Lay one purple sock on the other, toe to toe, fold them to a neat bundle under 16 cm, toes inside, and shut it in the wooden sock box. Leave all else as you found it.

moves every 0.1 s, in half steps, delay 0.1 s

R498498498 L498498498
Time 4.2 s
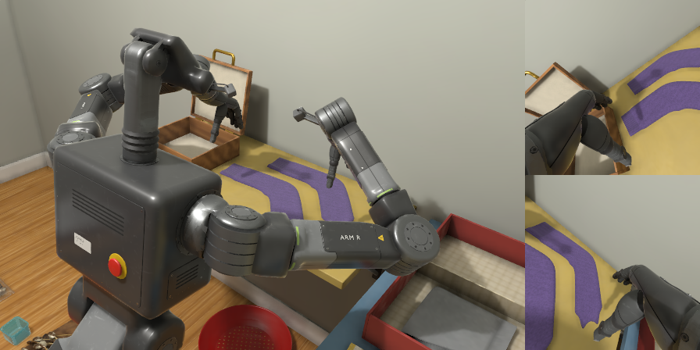C531 R548648498500600500558500581096t515488623i521606624m504606625r487607622l472604602e565638416 L472643544500600500442500419096t515512623i521394624m504394625r487393622l472396602e386620547

B502505500
B507515500
B512524500
B513526500
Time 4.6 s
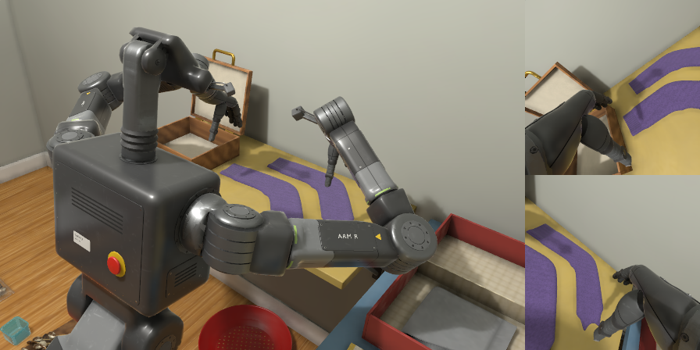C531 R546648501500600500559500581096t515488623i521606624m504606625r487607622l472604602e564638419 L471643547500600500442500419096t515512623i521394624m504394625r487393622l472396602e384620549

B509517501
hold
hold
hold
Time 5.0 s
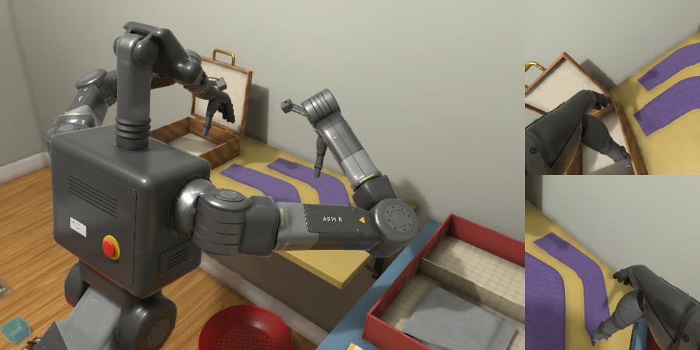C531 R542648509500600500558500581096t515488623i521606624m504606625r487607622l472604602e560638427 L466644555500600499442499419096t515512623i521394624m504394625r487393622l472396602e380620557

hold
hold
hold
hold
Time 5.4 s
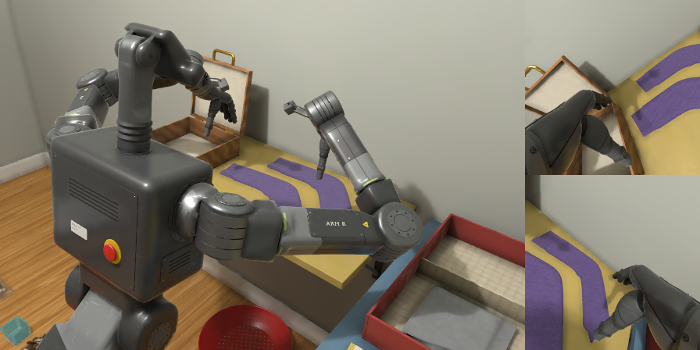C531 R543648508500600500558500581096t515488623i521606624m504606625r487607622l472604602e560638426 L467643554500600499442499419096t515512623i521394624m504394625r487393622l472396602e380620556

hold
hold
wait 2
Lm500502500
Li498500500m500519499r500511501l500502501
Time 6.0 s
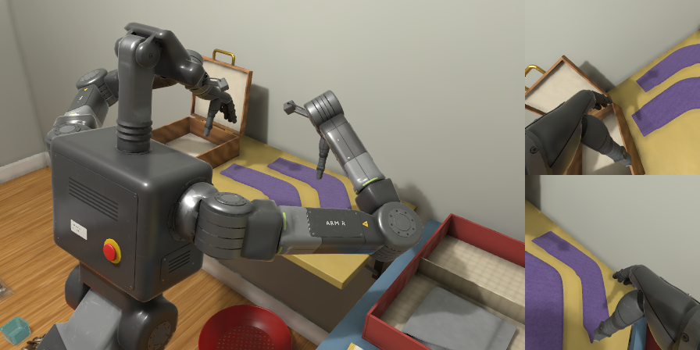C531 R543648508500600500558500581096t515488623i521606624m504606625r487607622l472604602e560638426 L467643554500600499442500419096t515512623i521394624m504394625r487393622l472396602e380620556

Li496500500m500544485r500542494l502524507
Li495500500m501555462r502563467l506554496
Lm502541456r503551448l507561468
Li498500500m502518469r502523457l505539455
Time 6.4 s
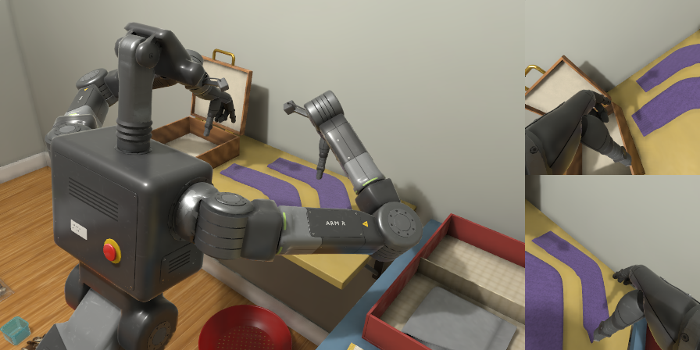C531 R543648508500600500558500581096t515488623i521606624m504606625r487607622l472604602e560638426 L467643554500600499442500419076t515512623i517395624m505447599r488450602l476438606e380620556

Lm501504487l501510465
Lm500501494l500499484
Lm500500496r500500498
Rm500498500 Lm500500497r500499496l501500497
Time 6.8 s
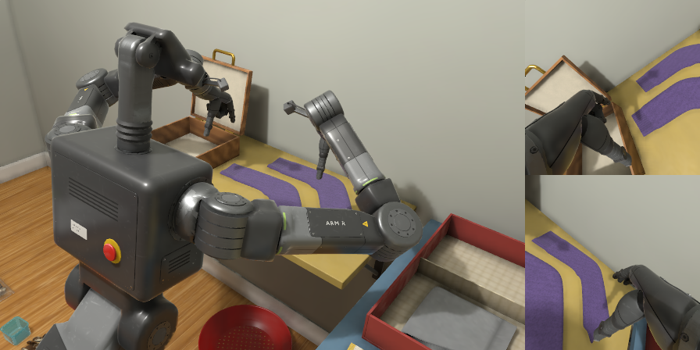C531 R543648508500600500558500581096t515488623i521606624m504606625r487607622l472604602e560638426 L467643554500600500442500419071t515512623i515395624m506457577r490460570l478461562e380620556

Ri498500500m500481499r500489501l500498501 Lr500500498
Ri496500500m500456485r500458494l502476507 Lr500500498
Ri495500500m502445462r502437467l506446496 Lr500500498
Rm502459456r503449447l507439468
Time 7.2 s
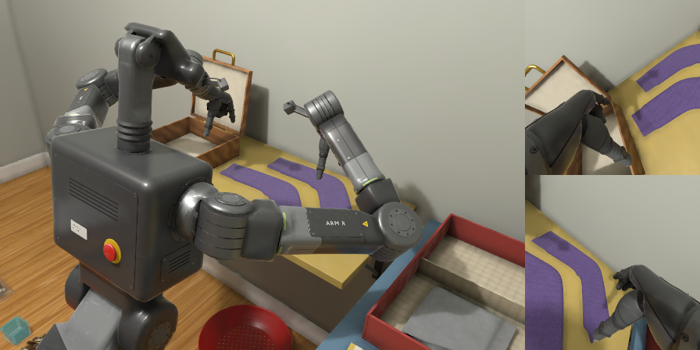C531 R543648508500600500558500581086t515488623i518605624m504572617r487577620l473589608e560638426 L467643554500600499442500419071t515512623i515394624m506457575r490460568l479461560e380620556

Ri498500500m502482469r502477457l505461455
Rl501489465
Rm500499494r500500496l500500486
Rm500500495r500500498l501500496
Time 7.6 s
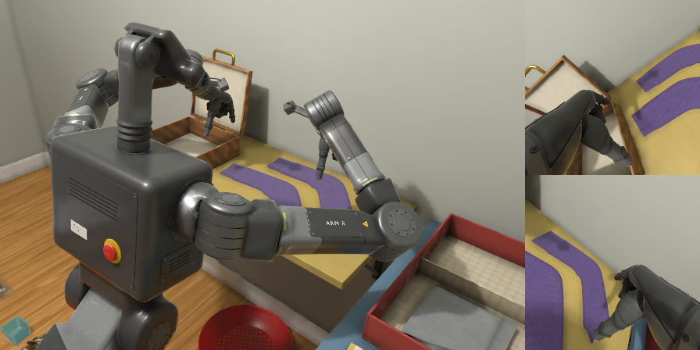C531 R543648508500600500558500581071t515488623i516605624m506543578r490539571l478538564e560638426 L467643554500600499442500419071t515512623i515394624m506457575r490460566l479461560e380620556

Rr500500498l501500498
R496498500500500502500m500500499r500500498l501500498
R492500502502498506500r500500498
R488504503504496510500r500500498l500500499
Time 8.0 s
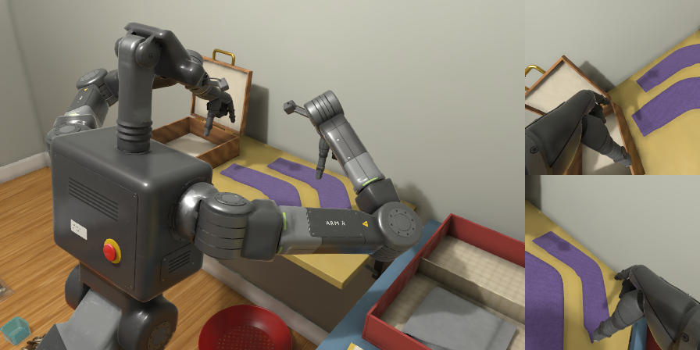C531 R542648508499600500558501581072t515488623i515606624m506543574r490539568l479538561e560638426 L467643554500600499442500419071t515512623i515394624m506457575r490460566l479461560e380620556

R484506505505496512500e503502488
R480506505505496516500r500501499l500501499e502500490
R474506507507494522500r500501499e500502490
R468508509507494526500e501506488
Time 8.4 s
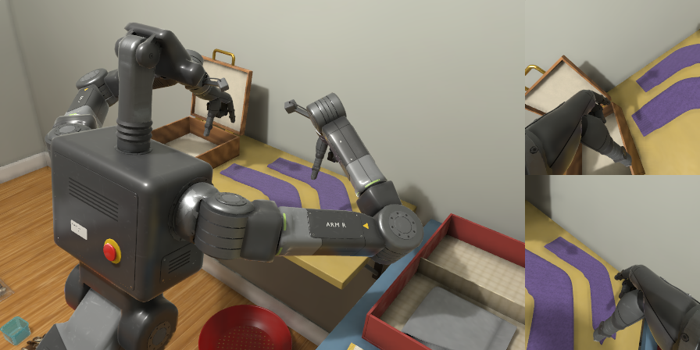C531 R539650510489599503555504583072t515488623i515606624m506543575r490540567l479539560e560638425 L467643554500600499442500419071t515512623i515394624m506457575r490460566l479461560e380620556

R464506510509494532500e501504484
R460504510510494536500e501506482
R456500510512496541500e501508480
R454494510512498547500e501508480
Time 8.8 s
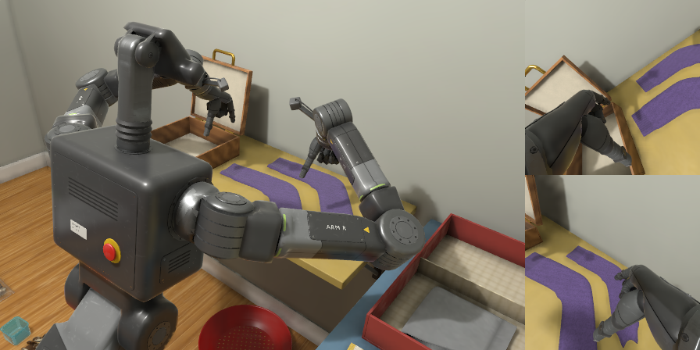C531 R530651512467594508550511586072t515488623i515606624m506543575r490540566l479539560e561639422 L467643554500600500442500419071t515512623i515394624m506457575r490460566l479461560e380619556

R452486510514498553500e501508478
R454476510514500557500e501510476
R456466510515504563500e501508472
R462454510515508567500e501508470
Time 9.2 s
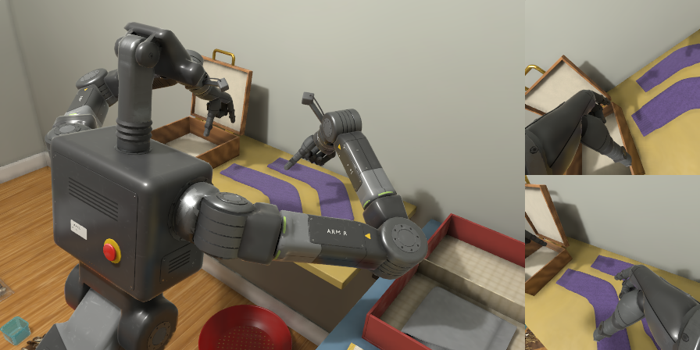C531 R520647515436575515544520587072t515488623i515606624m506543575r490540566l479539560e561641418 L467643554500600499442499419071t515512623i515394624m506457575r490460566l479461560e380620556

R472446511515512573500e499508468
R483434511517514577500e499508468
R495426514517518579500e499508468
R507420514519518577500e499508472
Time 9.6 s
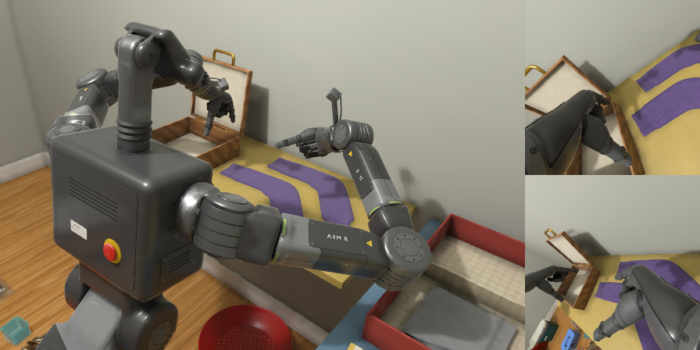C531 R514635518410533527538532587072t515488623i515606624m506543575r490540566l479539560e561642412 L467643554500600499442500419071t515512623i515394624m506457575r490460566l479461560e380619556

R515418513521518575500e497504474
R522422511523518571500e497504478
R524426511523520565500e499504482
R528434511523524559500e499504488
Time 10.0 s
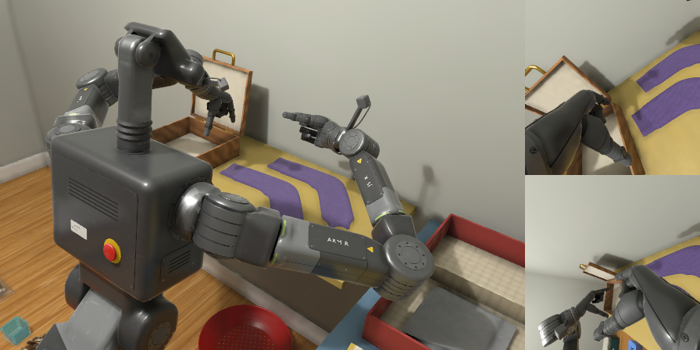C531 R517617521410481540531538587072t515488623i515606624m506543575r490540566l479539560e561643406 L467643554500600500442500419071t515512623i515394624m506457575r490460566l479461560e380619556

R534444511522526553500e498504492
R542458510518530551500e498502492
R554476508510536552500
R566496509502542556500
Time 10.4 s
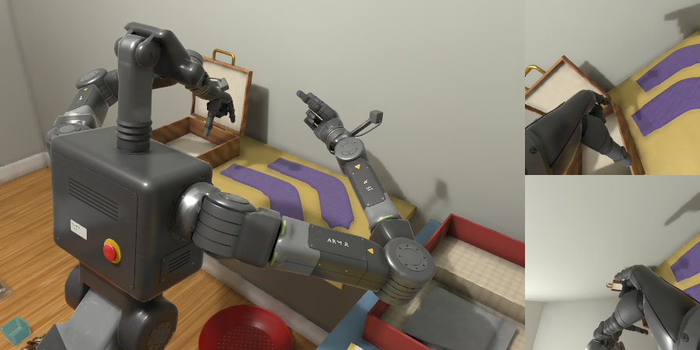C531 R526606524433446550534538586072t515488623i515606624m506543575r490540566l479539560e561643404 L467643554500600500442500419071t515512623i515394624m506457575r490460566l479461560e380619556

R576514505491540560500e498502492
R576524501485532567500e498502490
R566528495481516573500e499498486
R550518492483500579500e501494484
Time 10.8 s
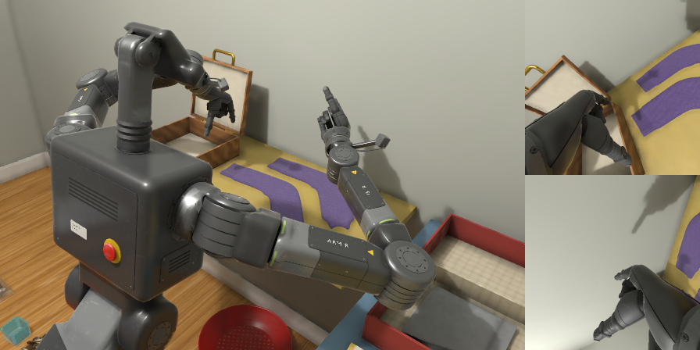C531 R543608526475430567533559574072t515488623i515606624m506543575r490540566l479539560e560643402 L467643554500600499442500419071t515512623i515394624m506457575r490460566l479461560e380620556

R537508488486490583500e501492482
R525498487492484584500e499492484
R519492485496482584500e499492482
R515490483496482584500e499492484
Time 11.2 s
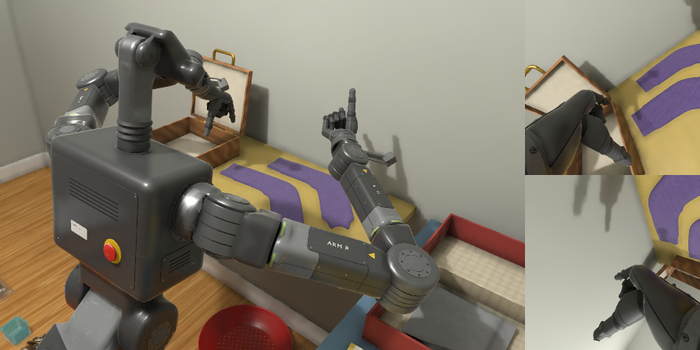C531 R551610524510432572489572569072t515488623i515606624m506543575r490540566l479539560e560641398 L467643554500600500442500419071t515512623i515394624m506457575r490460566l479461560e380620556

R511490482496480586500e499492482
R505486482498480584500e499492484
R503484482500482586500
R503490484496484594500
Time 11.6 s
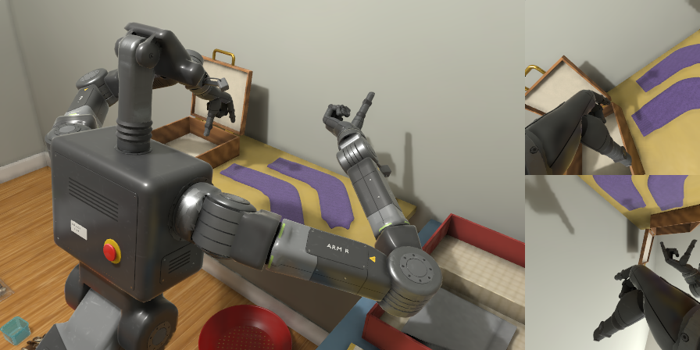C531 R555609521536447577443553563072t515488623i515606624m506543575r490540566l479539560e560640395 L467643554500600499442500419071t515512623i515394624m506457575r490460566l479461560e380620556

R502504492488488604500
R504526500476494603500
R500544508468500595500
R498552508464508585500e505500526
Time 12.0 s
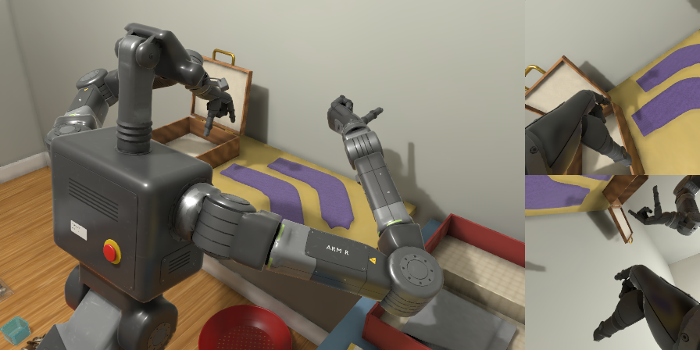C531 R557614520554490583417508555072t515488623i515606624m506543575r490540566l479539560e560639394 L467643554500600500442500419071t515512623i515394624m506457575r490460566l479461560e380620556

R498554506463514574500e505500526
R496550500465518569500e505498526
R492548496465520567500
R492544492467524563500
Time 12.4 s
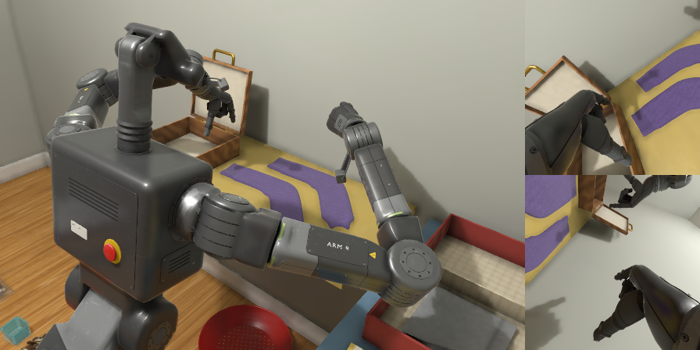C531 R556626520555539574426482564072t515488623i515606624m506543575r490540566l479539560e561639399 L467643554500600500442500419071t515512623i515394624m506457575r490460566l479461560e380620556

R490538490469526559500
R489534487472528555500
R487530485474528553500
R489526485474528547500
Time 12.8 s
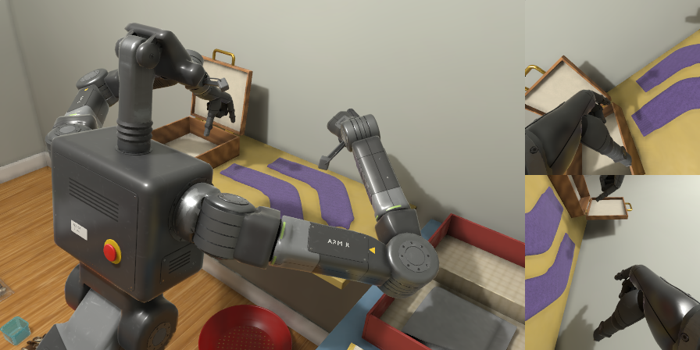C531 R554636518543573553449471581072t515488623i515606624m506543575r490540566l479539560e561639404 L467643554500600500442500419071t515512623i515394624m506457575r490460566l479461560e380620557

R489522483476530543500
R489520482476530539500
R489518482478530537500
R489516482479528533500
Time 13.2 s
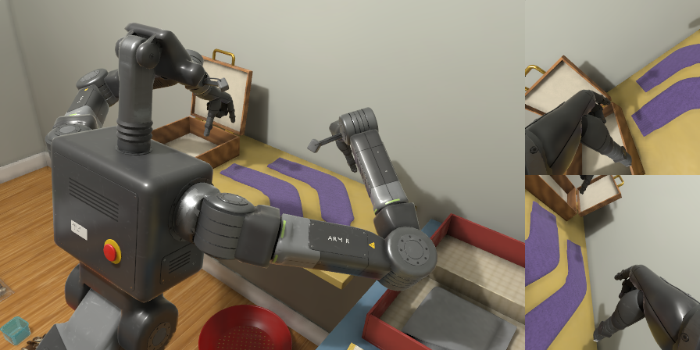C531 R552642514528590532475474593072t515488623i515606624m506543575r490540566l479539560e562639408 L467643554500600500442500419071t515512623i515394624m506457575r490460566l479461560e380620557

R491516480479526529500
R491514480479526525500
R493512480481524523500
R493510480483522519500
